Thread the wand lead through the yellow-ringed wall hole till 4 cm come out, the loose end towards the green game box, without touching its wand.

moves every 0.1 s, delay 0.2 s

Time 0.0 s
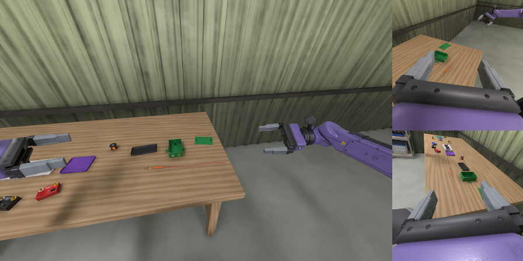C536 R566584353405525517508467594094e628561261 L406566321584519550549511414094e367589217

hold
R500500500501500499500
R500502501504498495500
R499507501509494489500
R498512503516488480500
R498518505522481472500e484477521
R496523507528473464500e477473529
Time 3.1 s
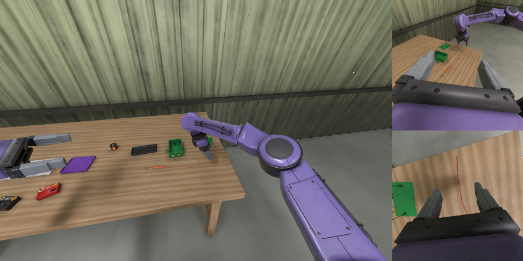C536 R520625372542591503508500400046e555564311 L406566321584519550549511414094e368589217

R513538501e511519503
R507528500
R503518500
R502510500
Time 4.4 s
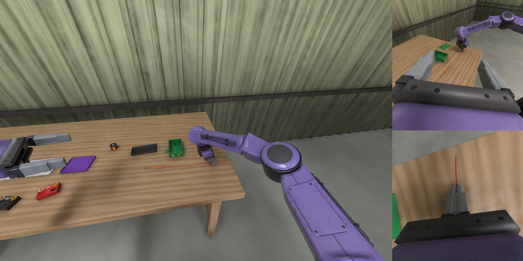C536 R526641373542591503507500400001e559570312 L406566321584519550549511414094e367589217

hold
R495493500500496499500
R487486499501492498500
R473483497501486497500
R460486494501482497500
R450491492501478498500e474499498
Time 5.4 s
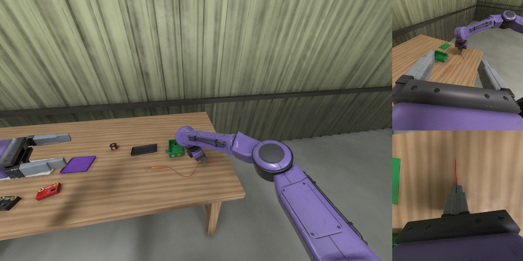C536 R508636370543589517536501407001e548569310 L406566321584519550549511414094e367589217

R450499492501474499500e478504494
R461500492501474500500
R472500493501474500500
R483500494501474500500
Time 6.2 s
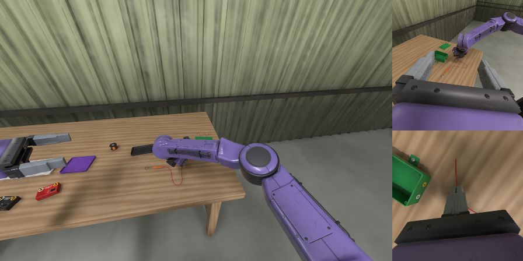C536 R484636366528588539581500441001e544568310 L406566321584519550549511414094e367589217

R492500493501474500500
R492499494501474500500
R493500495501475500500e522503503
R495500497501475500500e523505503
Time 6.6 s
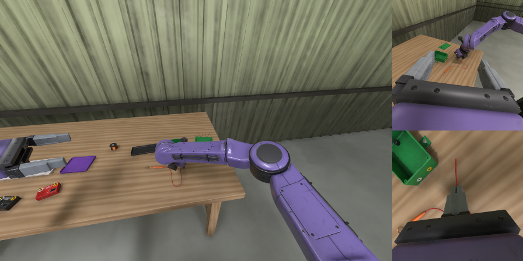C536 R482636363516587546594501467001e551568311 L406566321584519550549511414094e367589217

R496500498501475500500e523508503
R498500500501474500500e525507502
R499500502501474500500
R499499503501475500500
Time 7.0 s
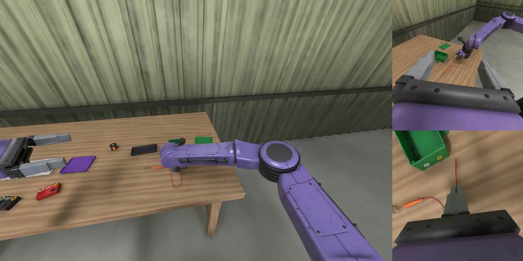C536 R480636362502587550600501495001e558570312 L406566321584519550549511414094e367589217

R499500502501477500500
R500500501501481500500e518508500
R500500501501486500500
hold
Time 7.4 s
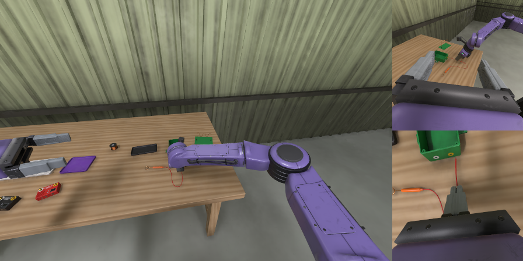C536 R480635363489586549598500522001e565572312 L406566321584519550549511414094e367589217

R500500501500496500500
hold
hold
hold
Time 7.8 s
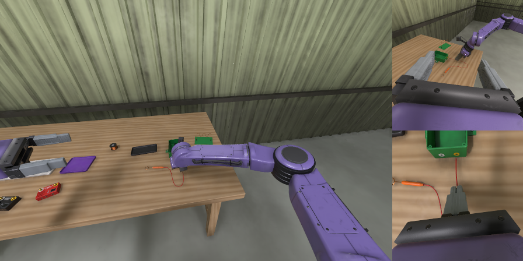C536 R479636363484586549595500532001e567573312 L406566321584519550549511414094e367589217

hold
R501500503
R501500505
R501500505
R500500503
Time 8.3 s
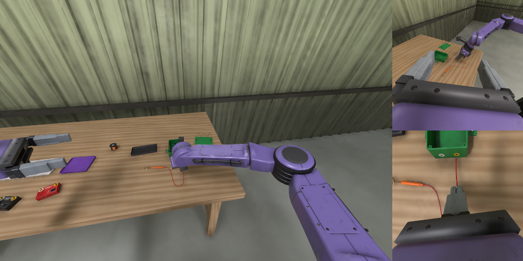C536 R480636364484586548595500532001e567573312 L406566321584519550549511414094e367589217

hold
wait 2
R500500501
R500499502
R500499503
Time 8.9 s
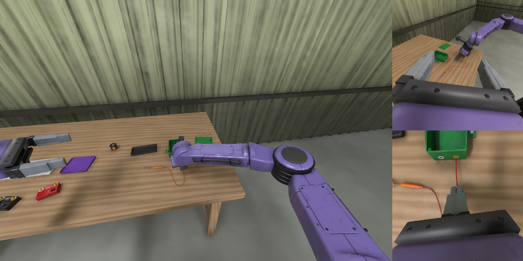C536 R480636365484586548595500532001e567573312 L406566321584519550549511414094e367589217

R499499504
R499500505
R499500505
hold
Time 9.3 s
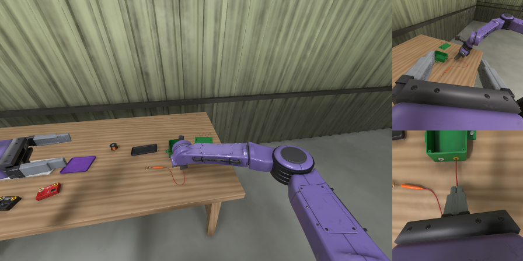C536 R479636366484586548595500532001e566573312 L406566321584519550549511414094e367589217

hold
hold
hold
R499501506
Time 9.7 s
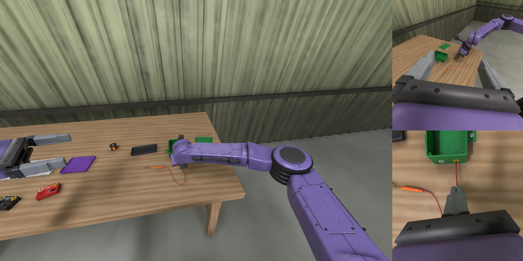C536 R479636367484586548595500532001e566573312 L406566321584519550549511414094e367589217

R498502512
R497502517
R497502519e490509501
R497501519
R496502519
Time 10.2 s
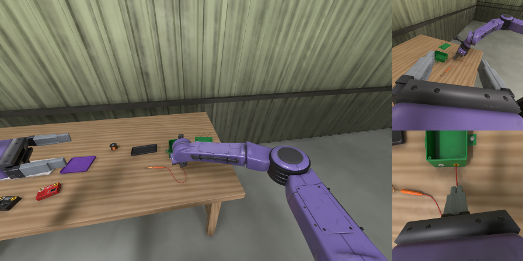C536 R479636371484586548595500532001e563575312 L406566321584519550549511414094e367589217

R496501518
R496501517
hold
R499501506
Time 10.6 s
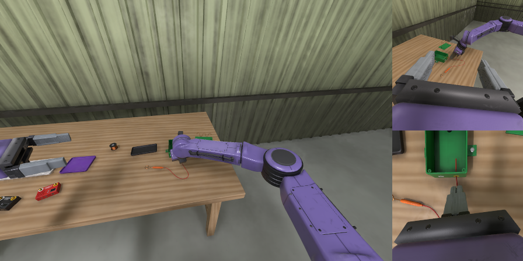C536 R477637377484586548595500532001e559576312 L406566321584519550549511414094e367589217

R500500502
hold
hold
R500500500500500500515
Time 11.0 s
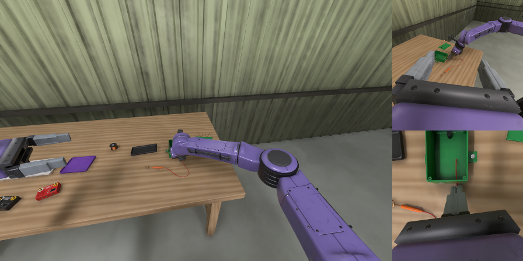C536 R477637379484586548595500532001e558577312 L406566321584519550549511414094e367589217

hold
hold
hold
R500496499
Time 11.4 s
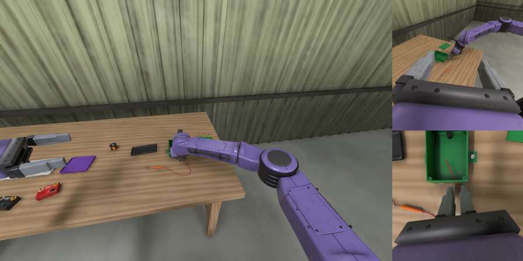C536 R477637379484586548595500532016e558577312 L406566321584519550549511414094e367589217

R500488497
R501478493500500500511
R503469487e512485499
R504463480500500500520
R505457473
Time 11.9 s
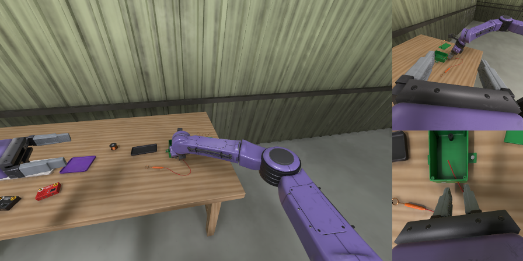C536 R477631377484586548595500532027e560574312 L406566321584519550549511414094e367589217

R506455468500500500516
R506455467e517473495
R505462471499500500507e514478495
R504471477e509484496
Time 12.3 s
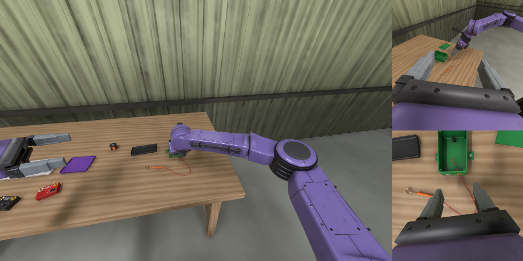C536 R479617368483586549595500532063e566565311 L406566321584519550549511414094e367589217

R503481485
hold
R501495497
hold
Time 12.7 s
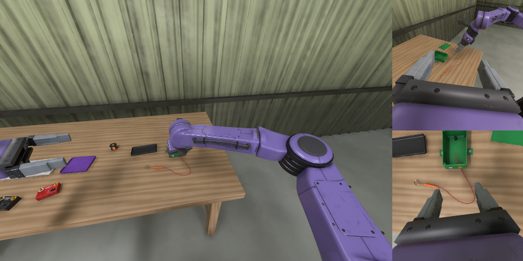C536 R480610362483586548595501532070e569561310 L406566321584519550549511414094e367589217

hold
hold
hold
hold
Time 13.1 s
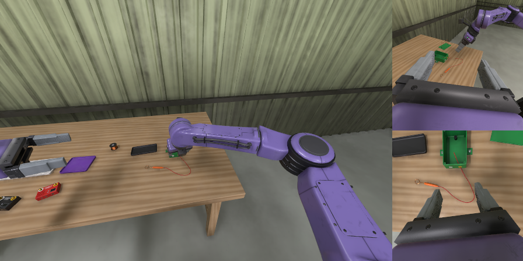C536 R480609362483586548595500532070e569561310 L406566321584519550549511414094e367589217

hold
hold
hold
hold
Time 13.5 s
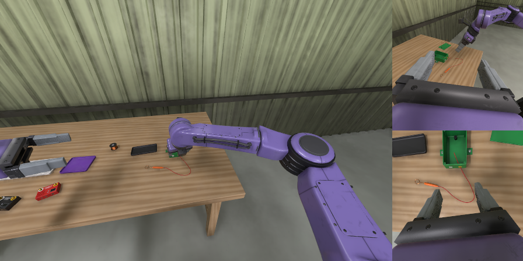C536 R480609362483586548595500532070e569561310 L406566321584519550549511414094e367589217

hold
hold
hold
hold
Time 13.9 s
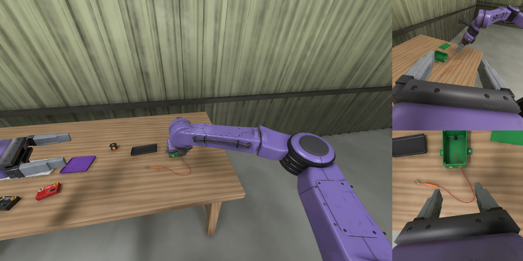C536 R480609362483586548595500532070e569561310 L406566321584519550549511414094e367589217

done
